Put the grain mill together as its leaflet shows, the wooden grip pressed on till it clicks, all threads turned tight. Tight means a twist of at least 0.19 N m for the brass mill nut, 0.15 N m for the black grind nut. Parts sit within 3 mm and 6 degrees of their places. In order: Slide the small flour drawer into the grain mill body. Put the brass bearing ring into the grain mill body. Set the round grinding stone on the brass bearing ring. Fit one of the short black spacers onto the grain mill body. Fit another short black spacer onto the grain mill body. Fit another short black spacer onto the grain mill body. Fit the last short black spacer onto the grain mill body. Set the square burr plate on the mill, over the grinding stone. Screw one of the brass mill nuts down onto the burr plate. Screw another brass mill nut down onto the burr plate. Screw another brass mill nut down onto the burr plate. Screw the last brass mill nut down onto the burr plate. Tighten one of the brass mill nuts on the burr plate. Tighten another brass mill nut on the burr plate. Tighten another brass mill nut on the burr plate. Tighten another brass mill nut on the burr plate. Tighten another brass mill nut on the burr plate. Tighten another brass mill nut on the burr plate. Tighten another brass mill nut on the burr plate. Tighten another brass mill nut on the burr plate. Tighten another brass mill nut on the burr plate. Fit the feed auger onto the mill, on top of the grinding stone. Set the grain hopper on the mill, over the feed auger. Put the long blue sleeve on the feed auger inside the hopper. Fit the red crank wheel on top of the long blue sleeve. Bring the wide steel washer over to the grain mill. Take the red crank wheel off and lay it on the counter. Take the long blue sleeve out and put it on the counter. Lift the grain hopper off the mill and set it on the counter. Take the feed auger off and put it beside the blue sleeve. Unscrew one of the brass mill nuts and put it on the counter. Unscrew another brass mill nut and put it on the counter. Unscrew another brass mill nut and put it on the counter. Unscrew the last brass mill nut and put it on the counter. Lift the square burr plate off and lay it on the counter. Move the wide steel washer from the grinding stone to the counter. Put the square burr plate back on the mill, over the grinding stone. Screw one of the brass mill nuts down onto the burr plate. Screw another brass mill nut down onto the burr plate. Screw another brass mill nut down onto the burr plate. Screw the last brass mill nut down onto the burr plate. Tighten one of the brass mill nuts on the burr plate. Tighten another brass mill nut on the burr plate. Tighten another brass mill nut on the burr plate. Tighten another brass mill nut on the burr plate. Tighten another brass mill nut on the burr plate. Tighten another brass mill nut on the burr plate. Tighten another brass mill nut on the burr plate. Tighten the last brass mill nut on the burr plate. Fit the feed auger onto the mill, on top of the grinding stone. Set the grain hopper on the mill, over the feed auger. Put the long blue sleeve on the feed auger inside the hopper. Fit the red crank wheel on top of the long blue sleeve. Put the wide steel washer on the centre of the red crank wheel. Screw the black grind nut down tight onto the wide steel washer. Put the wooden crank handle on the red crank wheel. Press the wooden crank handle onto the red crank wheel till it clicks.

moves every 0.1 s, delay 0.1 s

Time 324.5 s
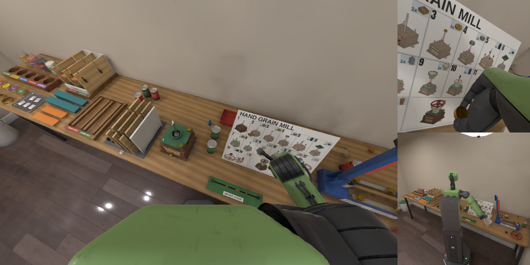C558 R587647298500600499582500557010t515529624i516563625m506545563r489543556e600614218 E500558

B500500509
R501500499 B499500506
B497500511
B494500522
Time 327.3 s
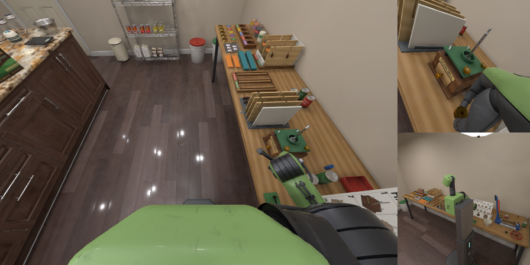C558 R587647298500600500582500557010t515529624i516563625m506545563r489543556e600614219 E500558

R500500500 B495499518
B498499510
hold
R500500500
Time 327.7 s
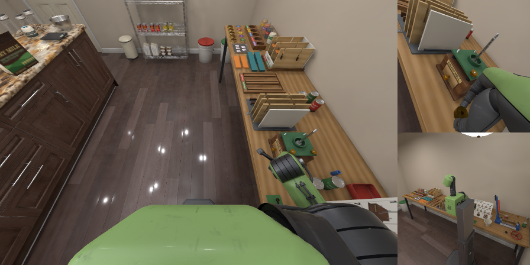C558 R587647298500600500582500557010t515529624i516563625m506545563r489543556e600613219 E500558

hold
hold
hold
R510501514500503499500 B500500500
R521503529500506497500
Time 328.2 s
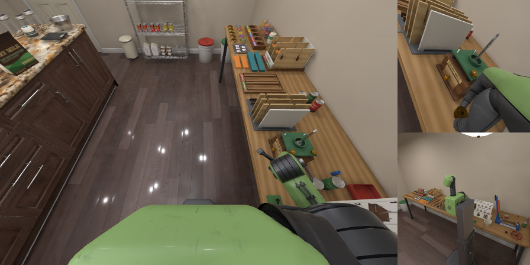C558 R587647298500600500582500557010t515529624i516563625m506545563r489543556e600614221 E500558

R529503540501509497500
R532501543501510497500
R534497544501510498500
R534494543501510498500
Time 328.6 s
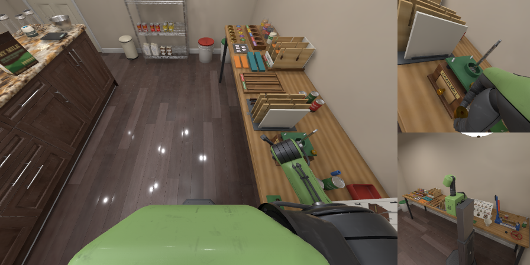C558 R599648315504600500589497545010t515529624i516563625m506545563r489543556e598618236 E500558

R534491543501511500500
R533488543501511501500
R531486543500511502500
R529486538500509503500
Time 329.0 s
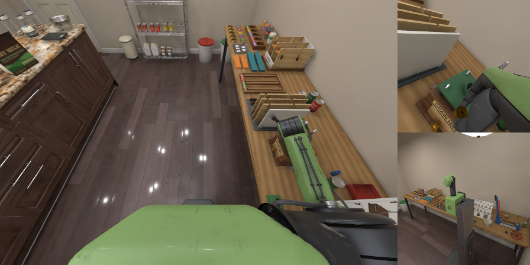C558 R613644333503600500595497531009t515529624i516563625m506545563r489543556e596616257 E500558

R521496527501505502500
R512507515501501501500
R505509505
hold
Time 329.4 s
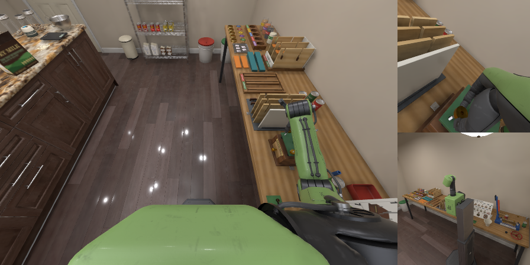C558 R620643343500600499597500525009t515529624i516563625m506545563r489543556e595614265 E500558

hold
hold
R500504501500498500500
R500509501500497500500
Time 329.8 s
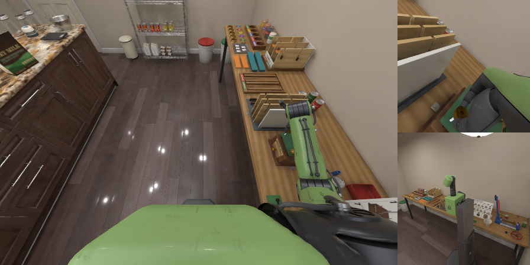C558 R620644344500600500597500525009t515529624i516563625m506545563r489543556e595614265 E500558

R499511500500497500500
R499510500500497500500
R500510500
R500509500500498500500
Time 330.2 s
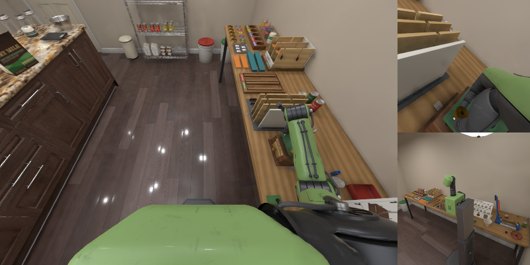C558 R620648344500600500596500529009t515529624i516563625m506545563r489543556e595615263 E500558

R500506500
hold
hold
Rt501509498i500492498
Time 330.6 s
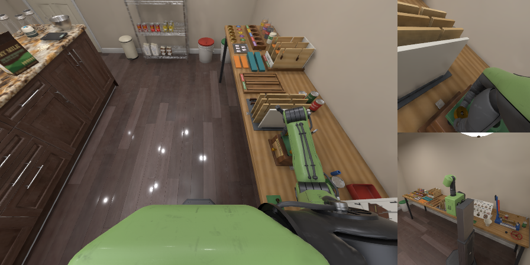C558 R620651344500600500595500531010t515529624i516563625m506545563r489543556e594616263 E500558

Rt500503499i500497499
R500501500t500499500i500501500
R499503499500499500500t500498500i500502500
R494503497500498500500t500497500i500503500
R490501495500497500500t500496500i500504500
R491500491500500500500t500496500i500504500m500499505r500498504
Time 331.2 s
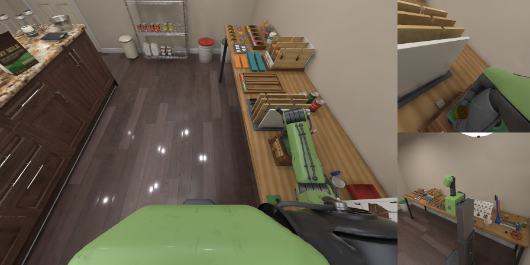C558 R619652343500600500595500532014t515527624i515567626m506545563r489543556e594616261 E500558

R494500487500503500500m500499506r501497506
R493500486m500500506r501498508
R490500489500500500500m500500506
R487500495500496500500i501495499m500500505r500500504
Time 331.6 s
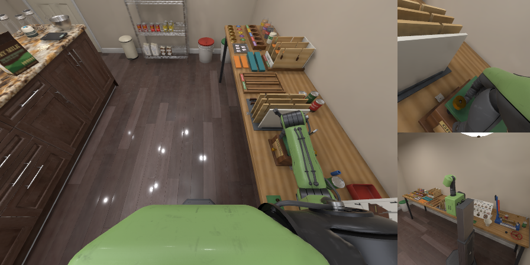C558 R617652339500600500595500531021t515523624i514575626m506544568r490540562e594617257 E500558

R486500501500493500500i501495499m500499504
R488500508500492500500m500500502
R490499513500491500500i501495499
R495500518500492500500i501499500
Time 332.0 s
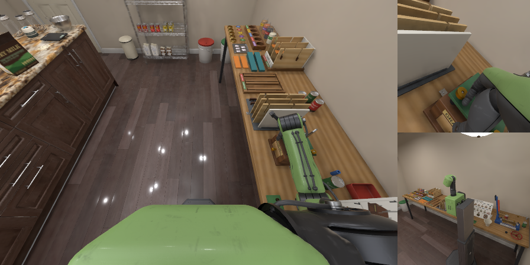C558 R612652338500600500593500538018t515523624i515569625m507543573r490540566e593619256 E500558

R502502518
R508502514i500505501
R512501509500502500500i500506501
R514501502500505500500i499507501
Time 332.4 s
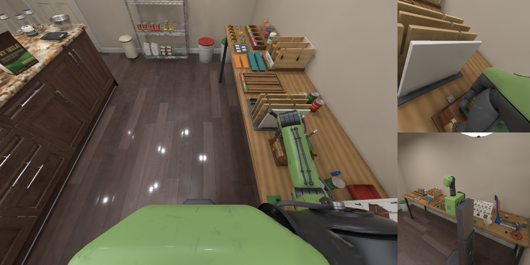C558 R612652344500600500590500544016t515523624i516565624m506544574r490540566e592619259 E500558

R513500496500508500500i499506501
R510500489500509500500i498506501
R507500484500509500500
R501500482500506500500
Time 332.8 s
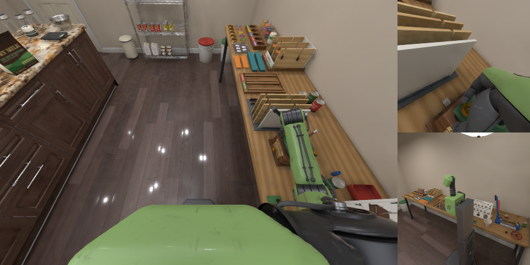C558 R617652343500600500593500536021t515523624i516575626m506544574r490540566e594617260 E500558

R495499484500504500500i499496500
R490499490500500500500i500495500
R487500497500496500500
R487501502499493500500
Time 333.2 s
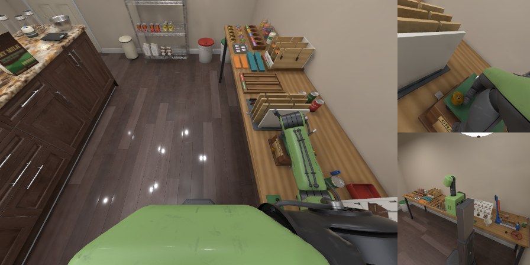C558 R615652338500600500595500532021t515523624i514574626m506544574r490540566e594618256 E500558

R489500507500491500500i501496499
R491499513500491500500
R494500518501492500500i501498499
R501501520500495500500
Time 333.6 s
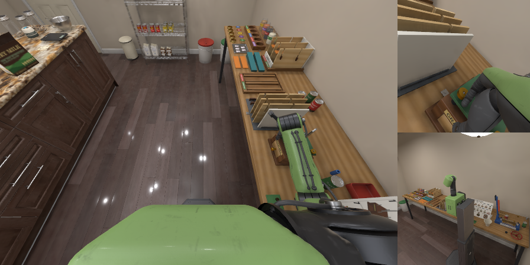C558 R611652340500600500591500541017t515523624i515567625m507544574r490540566e593619257 E500558

R508503516i500505501
R512502509500502500500i500507502
R513501501500506500500
R512499495500508500500i499505501
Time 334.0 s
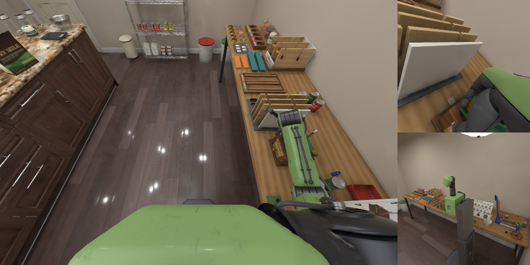C558 R614652345500600500590500543018t515523624i516569625m506544574r490540566e592618260 E500558

R511500490500509500500
R507501485500508500500
R502500483500507500500
R495499485i499495499
